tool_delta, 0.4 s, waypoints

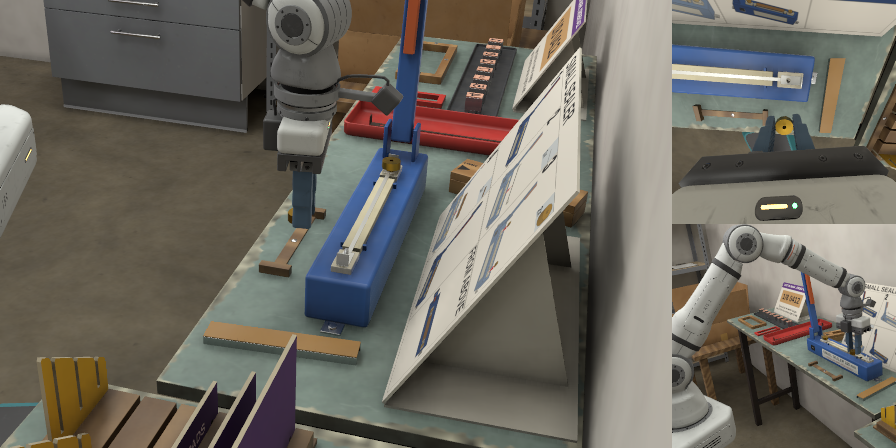R -18 475 912, 0 100 1, -10 1 -100, 24. Base. Camera 592, 2 47 88, 100 -4 0

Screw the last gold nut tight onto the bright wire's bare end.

R518502491500500401491 B500500500
